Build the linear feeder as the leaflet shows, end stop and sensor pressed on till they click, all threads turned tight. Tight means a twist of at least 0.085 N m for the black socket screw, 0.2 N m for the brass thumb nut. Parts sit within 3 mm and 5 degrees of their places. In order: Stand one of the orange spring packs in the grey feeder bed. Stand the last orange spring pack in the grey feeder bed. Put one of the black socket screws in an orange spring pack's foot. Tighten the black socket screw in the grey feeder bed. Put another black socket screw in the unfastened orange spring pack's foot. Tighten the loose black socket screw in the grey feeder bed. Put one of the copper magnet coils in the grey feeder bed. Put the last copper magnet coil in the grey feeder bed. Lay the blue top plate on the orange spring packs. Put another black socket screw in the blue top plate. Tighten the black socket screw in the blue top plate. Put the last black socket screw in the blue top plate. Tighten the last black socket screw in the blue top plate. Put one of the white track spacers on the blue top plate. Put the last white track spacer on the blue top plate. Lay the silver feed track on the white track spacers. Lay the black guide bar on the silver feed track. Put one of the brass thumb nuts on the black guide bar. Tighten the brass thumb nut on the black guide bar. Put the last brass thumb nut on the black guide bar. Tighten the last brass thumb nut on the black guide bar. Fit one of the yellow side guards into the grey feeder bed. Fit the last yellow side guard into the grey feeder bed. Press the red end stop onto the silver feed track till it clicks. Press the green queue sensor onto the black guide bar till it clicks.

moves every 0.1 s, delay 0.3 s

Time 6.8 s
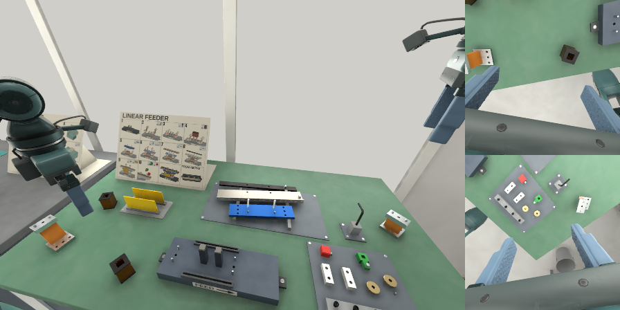C533 R592539323500600500567500574074e609499251 L415577319500600500581500441110e371544263 E511531

R520524509500533499500e509516506
R520525509500533499500e509517506
R520526508500532500500e508516506
R520527508500532500500e508518506
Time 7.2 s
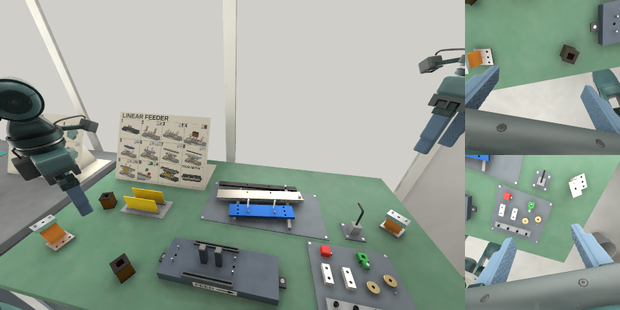C533 R601548327499600500595501530074e613505253 L415576319500600500581500441110e371544263 E511531

R520529508500532500500e508519505
R519531508500531500500e506517505
R519533508500530499500e506520507
R518535508500529499500
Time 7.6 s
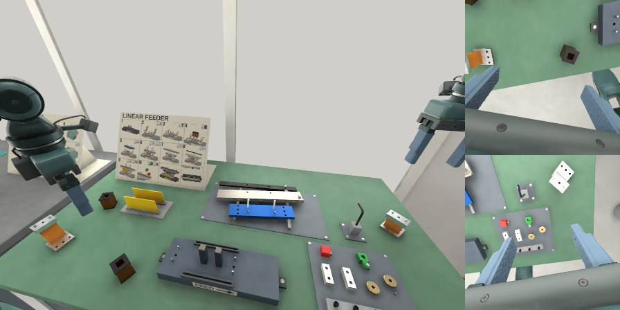C533 R610560330500600500598500481074e617512255 L415576319500600500581500441110e371544263 E511531

R517539507500527500500
R516541506500525500500
R513542505500521500500e504523507
R510541504500516500500
